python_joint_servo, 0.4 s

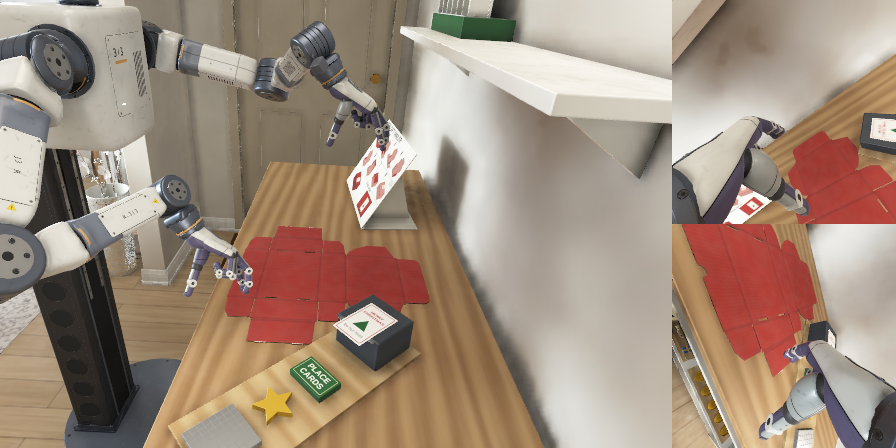R joints 15 53 -64 134 0 -82 40, 343 -212 924, 3 -40 -92, 90 41 -15, 96, tips 15 -12 123, 23 106 124, 6 106 125, -10 40 66, -21 39 60. L joints 76 9 -63 86 38 -97 61, 624 -28 1207, 0 0 -100, -100 0 0, 96, tips 15 12 123, 23 -106 124, 6 -106 125, -10 -40 66, -21 -39 60. Torso joints 857. Camera 574 -954 1485, 2 89 -46, 100 1 6
right.servo_j([0.256, 0.928, -1.118, 2.332, 0.008, -1.435, 0.699])
right.gripper.move(0.096)
right.move_thumb(0.015, -0.012, 0.123)
right.move_index(0.023, 0.106, 0.124)
right.move_middle(0.006, 0.106, 0.125)
right.move_ring(-0.010, 0.040, 0.066)
right.move_little(-0.021, 0.039, 0.060)
left.servo_j([1.321, 0.153, -1.095, 1.496, 0.662, -1.694, 1.059])
left.gripper.move(0.096)
left.move_thumb(0.015, 0.012, 0.123)
left.move_index(0.023, -0.106, 0.124)
left.move_middle(0.006, -0.106, 0.125)
left.move_ring(-0.010, -0.040, 0.066)
left.move_little(-0.021, -0.039, 0.060)
torso.move(0.857)

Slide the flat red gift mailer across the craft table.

right.servo_j([0.248, 0.924, -1.121, 2.318, -0.004, -1.423, 0.701])
left.servo_j([1.257, 0.244, -1.119, 1.600, 0.650, -1.689, 1.036])
